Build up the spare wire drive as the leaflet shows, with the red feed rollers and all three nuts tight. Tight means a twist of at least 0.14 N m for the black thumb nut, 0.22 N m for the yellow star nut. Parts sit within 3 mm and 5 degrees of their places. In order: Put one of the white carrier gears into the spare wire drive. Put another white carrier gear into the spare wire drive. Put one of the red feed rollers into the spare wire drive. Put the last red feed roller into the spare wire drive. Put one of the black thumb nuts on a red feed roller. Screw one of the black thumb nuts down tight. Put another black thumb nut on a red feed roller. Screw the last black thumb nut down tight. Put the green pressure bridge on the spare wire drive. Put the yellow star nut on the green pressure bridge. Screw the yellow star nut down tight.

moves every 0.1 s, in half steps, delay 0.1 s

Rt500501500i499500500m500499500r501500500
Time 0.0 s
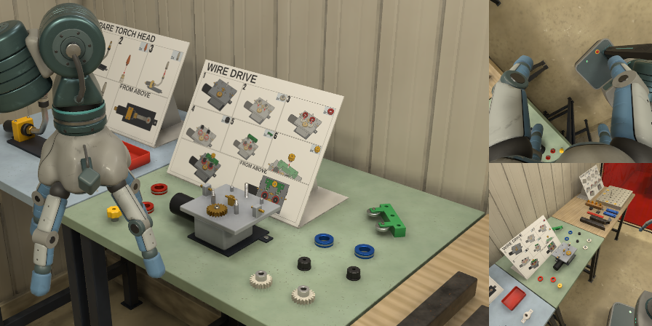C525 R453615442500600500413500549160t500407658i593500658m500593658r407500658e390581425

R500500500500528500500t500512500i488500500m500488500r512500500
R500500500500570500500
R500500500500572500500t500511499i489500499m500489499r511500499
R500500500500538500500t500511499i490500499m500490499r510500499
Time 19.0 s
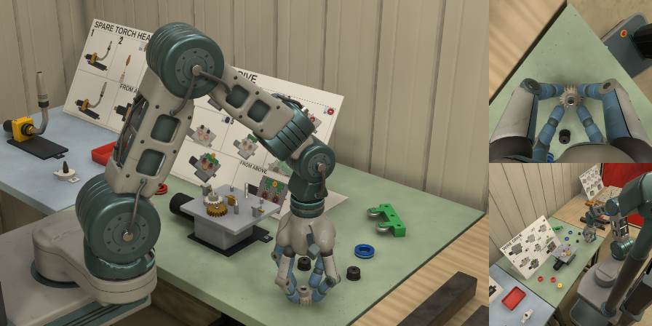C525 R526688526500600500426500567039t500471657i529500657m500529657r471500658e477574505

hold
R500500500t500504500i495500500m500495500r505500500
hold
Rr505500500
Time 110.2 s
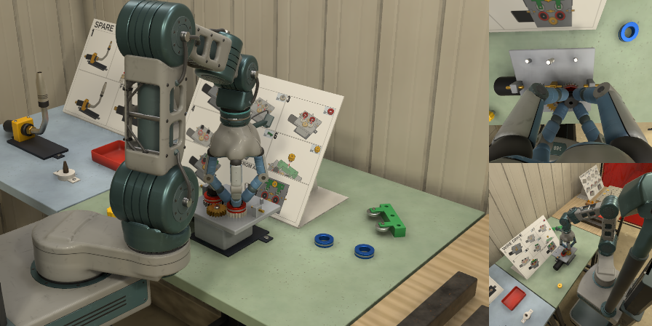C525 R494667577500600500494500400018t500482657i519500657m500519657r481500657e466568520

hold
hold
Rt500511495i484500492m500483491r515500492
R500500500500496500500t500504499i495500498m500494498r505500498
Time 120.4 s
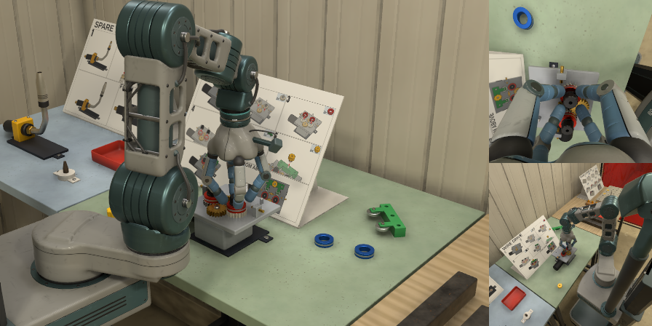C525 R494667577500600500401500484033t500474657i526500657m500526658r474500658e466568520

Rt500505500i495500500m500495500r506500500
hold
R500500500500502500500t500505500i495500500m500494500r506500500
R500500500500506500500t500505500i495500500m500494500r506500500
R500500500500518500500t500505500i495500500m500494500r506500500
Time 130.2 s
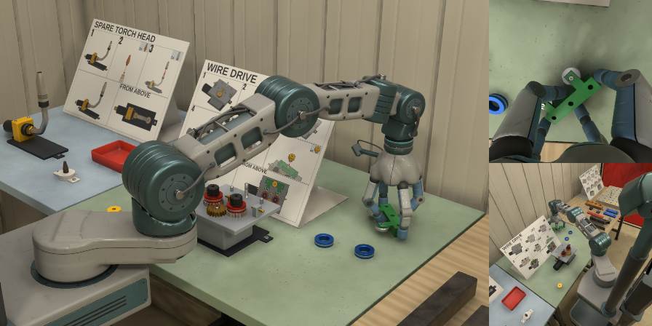C525 R579690595500600500599500513024t500478657i565500657m500521658r433500658e518612558

Rt500505500i499500500m500499499r505500500
Rt500500499m500500499r505500500
Rt500499499r505500500
Rt500504498i494500500m500493497
Rt500511496i484500499m500484493r513500499
Rt500516493i475500497m500477488r523500497
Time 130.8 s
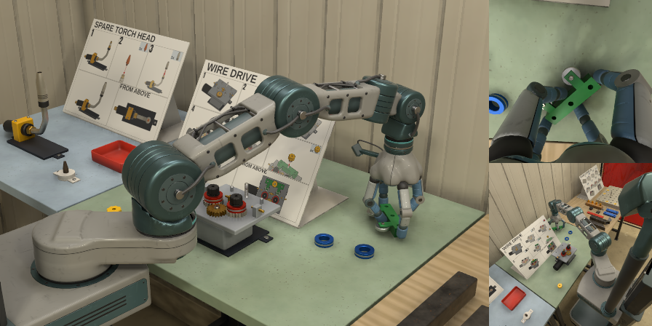C525 R579690595500600500599500513020t500480657i564500657m500520658r438500658e518612558

Rt500516493i473500497m500476487r526500497
Rt500515492m500476487
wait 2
R496480498500498500500
R490462493500496500500
R469450481500490500500
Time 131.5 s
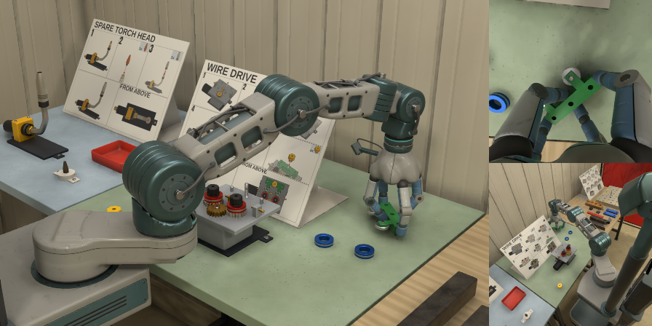C525 R578688595500600500599500514018t500482657i562500657m500519657r439500657e517611558

R445448468500484500500
R429446459500478500500
R418446454499474502500
R413448455499472502500
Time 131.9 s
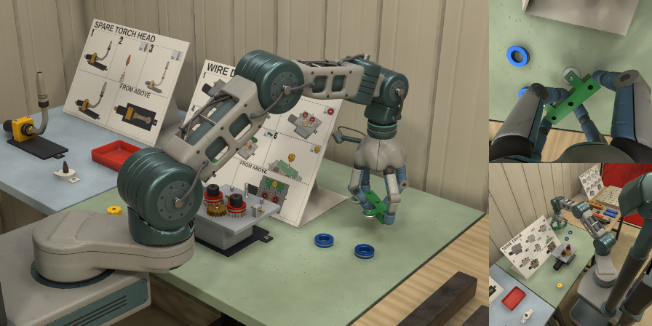C525 R567677588501600500596499527018t500482657i562500657m500519657r439500657e510598550

R410450461499470502500
R409452471501466503500e435450444
R407458484501466503500
R402462500499470502500
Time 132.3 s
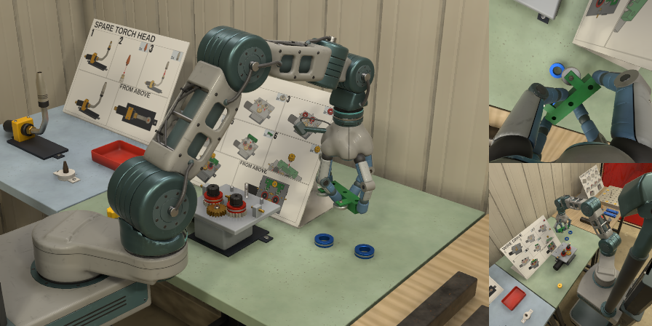C525 R548667581501600501588498548018t500482657i562500657m500519657r439500657e495584537

R398464516499474502500
R396470528499478502500
R396478533499482502500
R396486537499482502500
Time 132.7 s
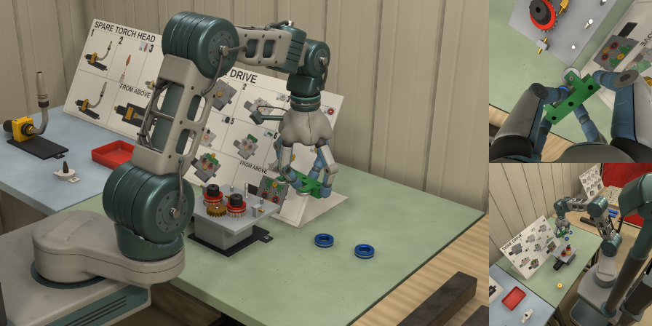C525 R524661585502600501577498564018t500482657i562500657m500519657r439500657e479575531

R398492538499482502500
R406498536499484502500
R417502532499486502500
R441512525499490502500
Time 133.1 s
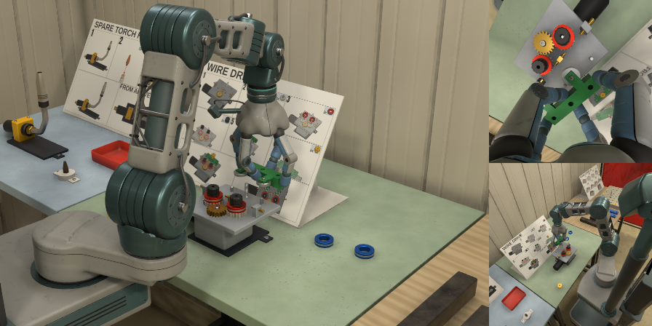C525 R506660592502600500570499572018t500482657i562500657m500519657r439500657e473572531

R466516516501494503500
R486512506501496503500
hold
hold
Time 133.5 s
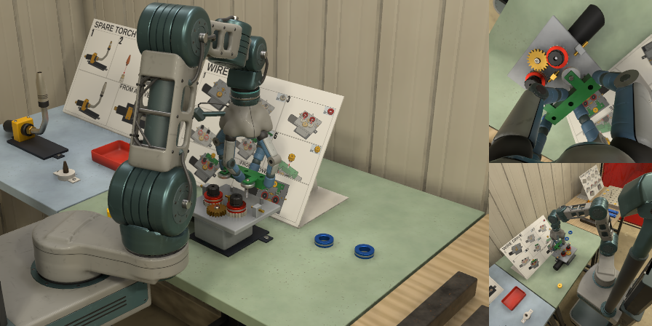C525 R499663595501600500566499575018t500482657i562500657m500519657r439500657e471572533

hold
R503504499
R503508499500502500500
R503510499
R500512500
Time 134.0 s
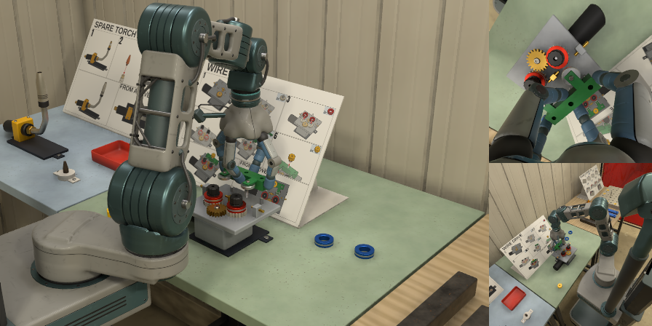C525 R499664595500600500567499575018t500482657i562500657m500519657r439500657e472572533

R500518500
R500524500t500515493i474501497m499477488r525501497
R500516500
hold
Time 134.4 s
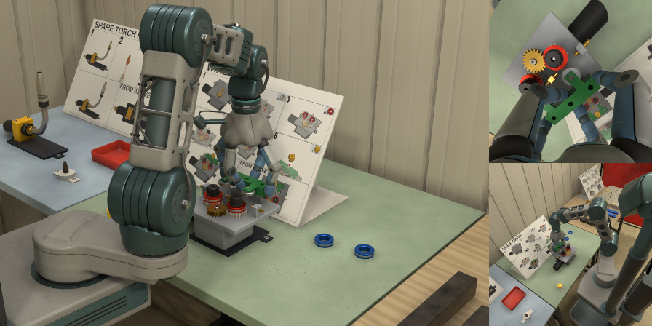C525 R500668595500600500567500574018t500482657i562500657m500519657r439500657e472573534

R500498500
hold
hold
R500502500
R500504500
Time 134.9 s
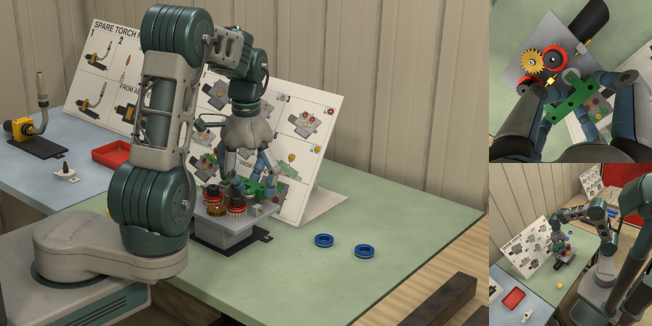C525 R500669595500600500567499574018t500482657i562500657m500519658r439500657e472573535

R500508500
R500512500
R500516500i474501497m499477487r525501497
R500516500i474501497m499477487r525501497
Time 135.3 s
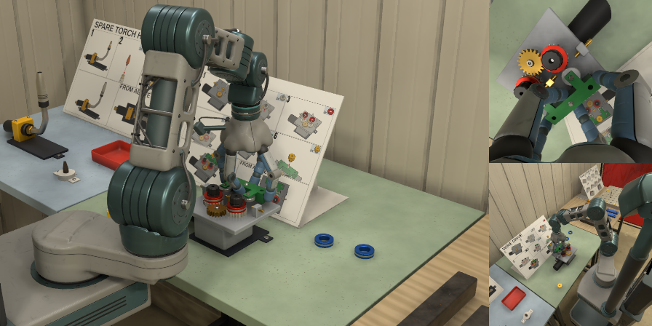C525 R500672595500600500567500574018t500482657i562500657m500519658r439500657e473574536

R500510500i474501497m499477488r525501497
Ri474501497m499477488r525501497
Ri474501497m499477488r525501497
Ri474501497m499477487r525501497
Ri474501497m499477487r525501497
Rt500495499i508500500m500504500r490500500
Ri510500500
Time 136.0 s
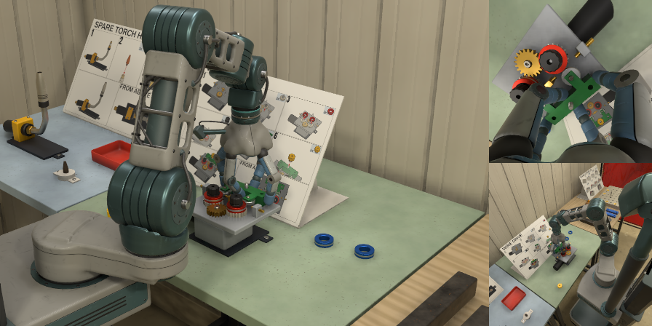C525 R500672595501600500567499574018t500482657i562500657m500519658r439500657e473574536

Rt500495498i510500499r490500499
Rt500494499m500504499r492500499
Rt500495501i501500500m500504500r498500500
R500500500t500497502i499500501
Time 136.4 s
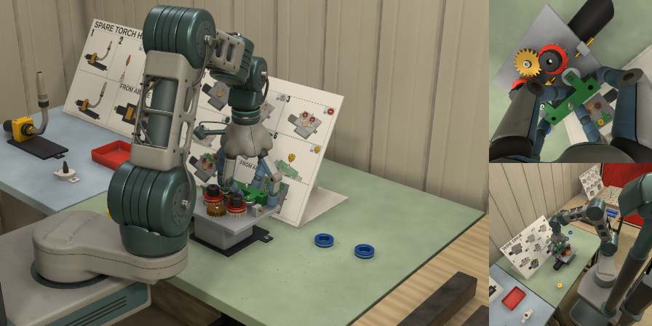C525 R500673595500600500567499574028t500476655i572500657m500523657r429500657e473574536

Rt500500502i498500501r502500501
Rt500500502
Rt500500502r501500500
Rt500499502
hold
Rt500498500
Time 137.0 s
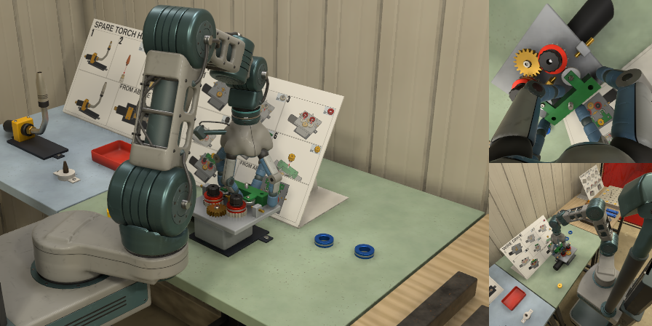C525 R500673595500600500567500574032t500474659i570500657m500526658r430500657e473574536

Rt500498498
R500498500t500496498
R498486499t500496498
R499472497t500497499
R501464498t500501500
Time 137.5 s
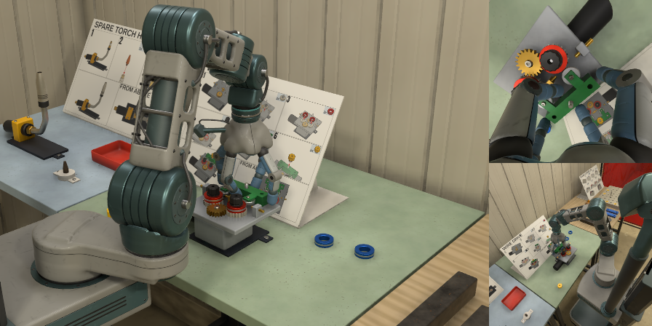C525 R499671595500600500567499574036t500471656i570500657m500526658r430500657e473574536

R500466500t500503501
R500478500
R500492500
hold
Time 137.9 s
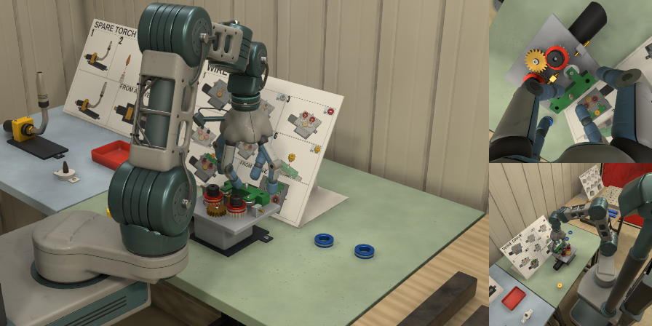C525 R499665594500600500567499574033t500473657i570500657m500526658r430500657e472572533

hold
R476480507500482500500t500494500i488500500m500507500r512500500
R450462512500464500500
R428454516498452499500i488500500r512500500
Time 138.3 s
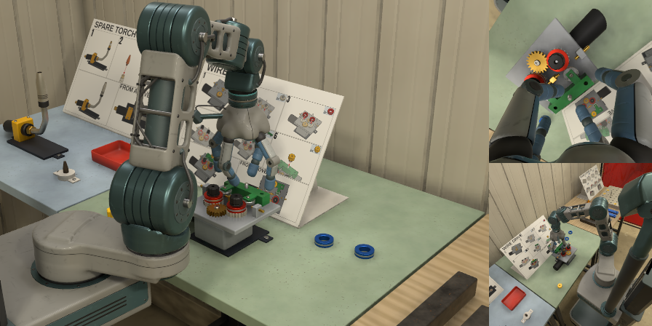C525 R496662595500600501560499580039t500470657i565500658m500529658r435500658e471572533

R416462516498448499500i488500500r512500500
R408480514500446500500i488500500r512500500
R403498511499446502500i488500500r512500500
R400516508499446502500i488500500r512500500e481504506
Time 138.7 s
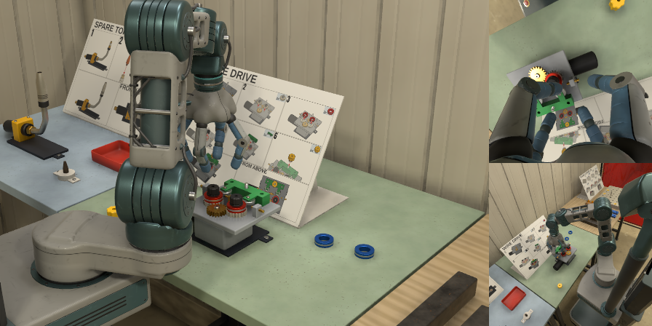C525 R478656598501600501526499597046t500467657i551500658m500532658r449500658e466569530

R400530505499448502500i488500500r512500500
R399538502499448502500i487500500r512500500
R400540505499448502500t500502500i497500499m500496499r503500499
R400540505499448502500t500507498i492500497m500489496r508500497
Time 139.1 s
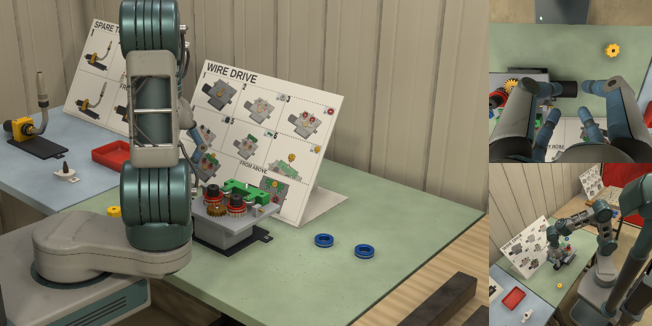C525 R457663600501600500487500599046t500467657i537500658m500532658r463500658e462570532

R402540501500448500500t500501500i497500499m500498499r503500499
R406542502500448500500t500503499i491500498m500495498r509500498
R410544503499448502500t500495501i499500501m500507502r501500501
R421538503501456503500t500496501
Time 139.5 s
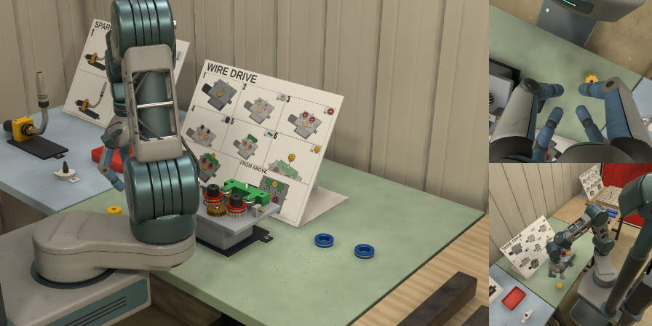C525 R436672600501600499451501587036t500471656i531500656m500526655r469500656e458571540

R441528500501468503500r498500502
R469514499499482502500
R488506501i501500501
hold
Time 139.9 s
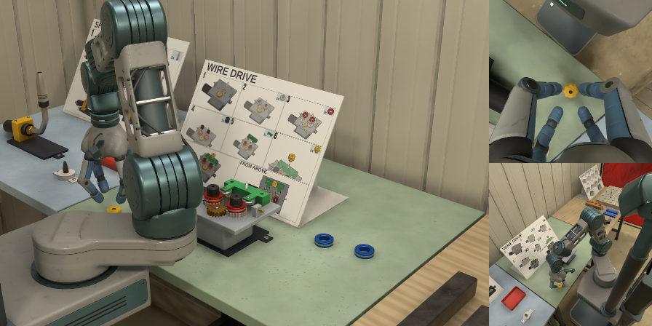C525 R426677601500600499434501575046t500467657i532500657m500532657r467500657e453572547

hold
hold
R502526501502502501500
R504550502
R504556502503502499500
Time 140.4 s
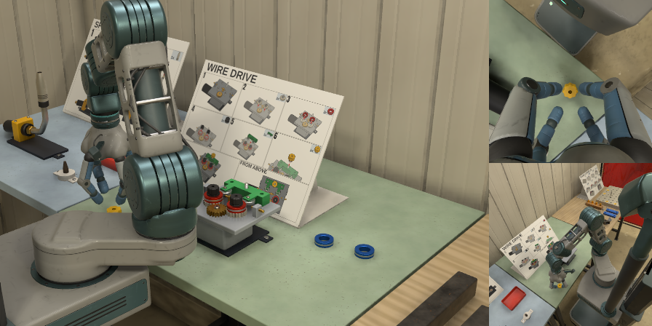C525 R426680601500600500435500576047t500467657i533500658m500533657r467500658e452574549

R501544503e487514516
R500524500502500501500e493512505
hold
R500500500
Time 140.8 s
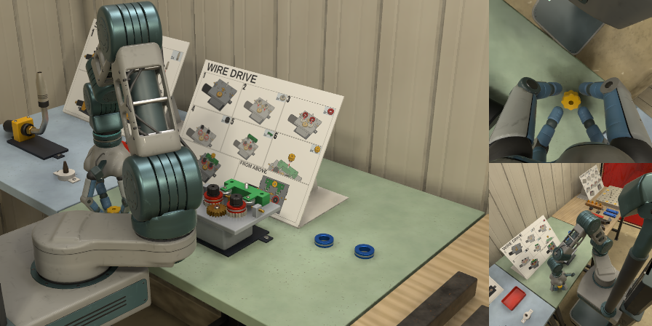C525 R426688601500600501435500576047t500467657i533500658m500533657r467500658e450576552

hold
hold
Rt500505500i494500500m500495500r505500500
hold
Rt500505500i494500500r505500500
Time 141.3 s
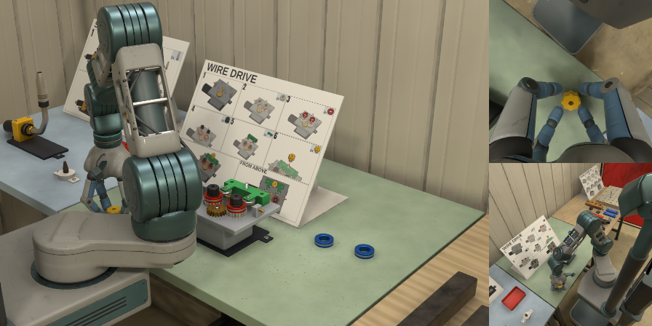C525 R426688601500600501435499576042t500469657i530500658m500531657r470500658e450576551

Rt500505500i494500500m500495500r505500500
Rt500505500i494500500m500495500r505500500
Rt500505500i494500500r505500500
Rt500501500i498500499m500499500r502500499
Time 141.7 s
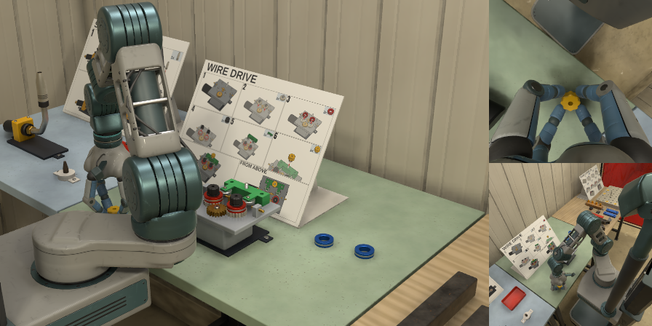C525 R426688601500600501435499576031t500475658i525500658m500526658r474500658e450576551

Rt500506497i490500495m500491496r510500495
Rt500511494i481500490m500482491r518500490
Rt500514493i476500487m500477488r524500488
Ri477500488r523500489
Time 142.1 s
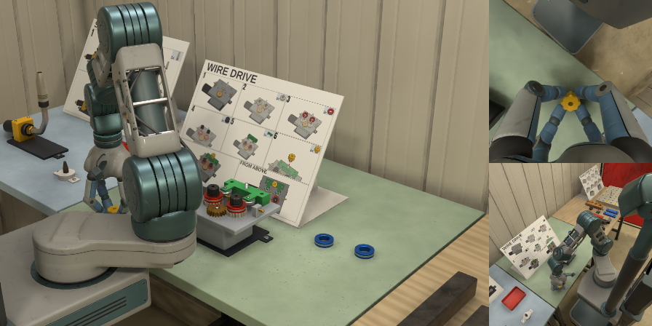C525 R426688601500600501435499576029t500477657i523500657m500524657r476500657e450576551

hold
Rr522500489
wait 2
R506480501500496500500
R516462500500490500500
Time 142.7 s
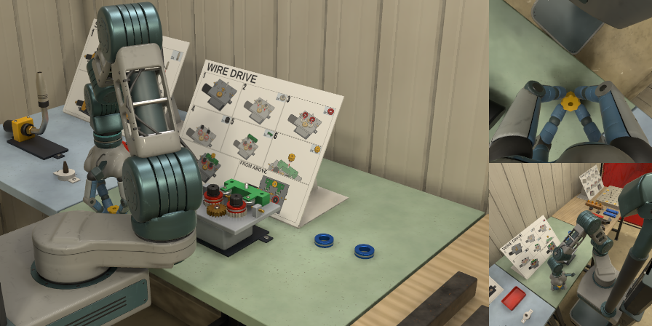C525 R426688601500600501435499576028t500477656i523500657m500524657r476500657e450576551

R540450501500474500500
R564448503498458499500
R582446503498446499500
R588446505501440498500
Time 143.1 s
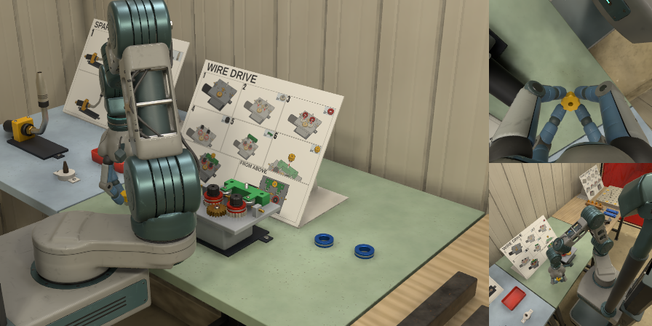C525 R439676602499600500416499554028t500477656i523500657m500524657r476500657e457572543

R593446505501440498500
R593448505499440497500
R594450503498438499500
R595454501498438499500
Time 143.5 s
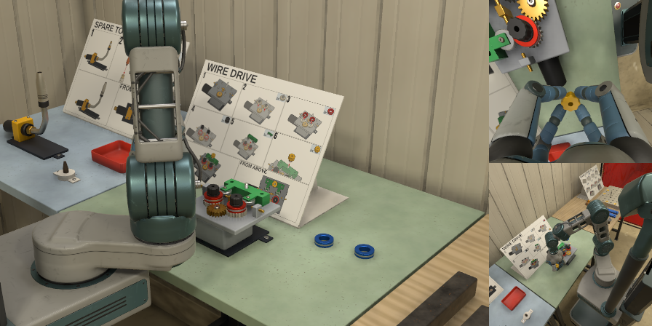C525 R456666602500600501402500518028t500477656i523500657m500524657r476500657e462570538

R599464494499438497500
R600476488501438498500
R601486482501438498500
R601492477499438497500
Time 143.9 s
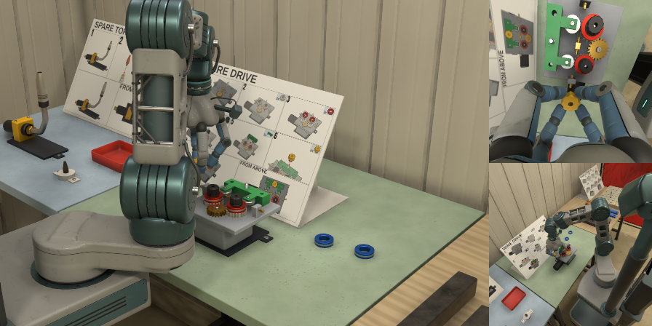C525 R477659600499600500404499473028t500477656i523500657m500524657r476500657e466569533

R596498477499440497500
R587504479500446500500
R564512482500462500500
R538518489501476498500
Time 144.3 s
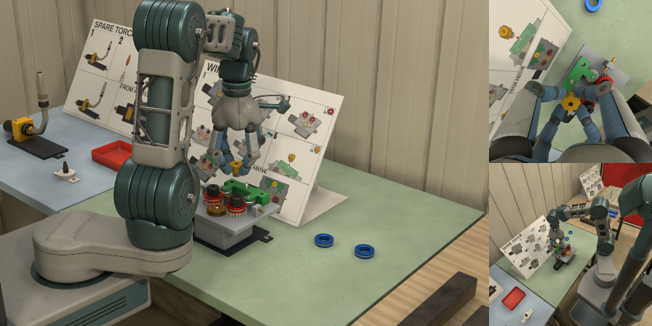C525 R496659595499600500422499437028t500477656i523500657m500524657r476500657e470570533

R516514495501488498500
hold
hold
hold
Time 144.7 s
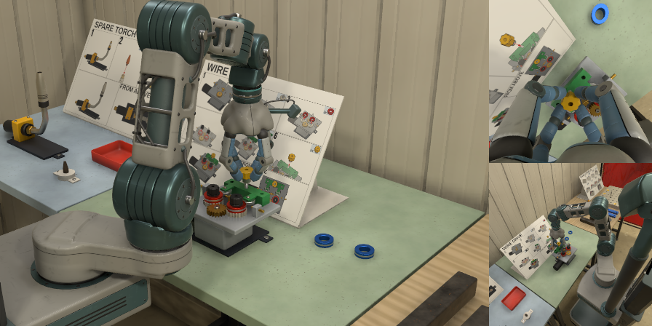C525 R500661594499600500427500431028t500477656i523500657m500524657r476500657e472571533

hold
hold
R501504503499500497500
R500506504
R499510502
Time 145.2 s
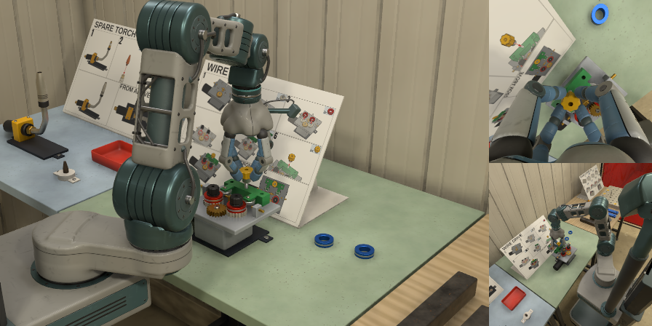C525 R500661595500600500427500431028t500477656i523500657m500524657r476500657e471571533

R500510500
R500510500
R500510500
hold
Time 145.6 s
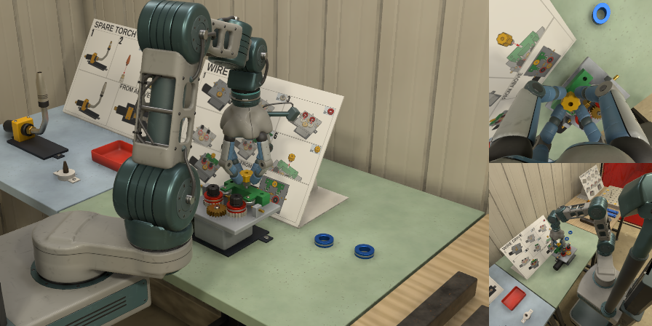C525 R500664595501600500427500431028t500477656i523500657m500524657r476500657e472571534

hold
R501502503500516500500
R500500500500538500500
R500500500500568500500
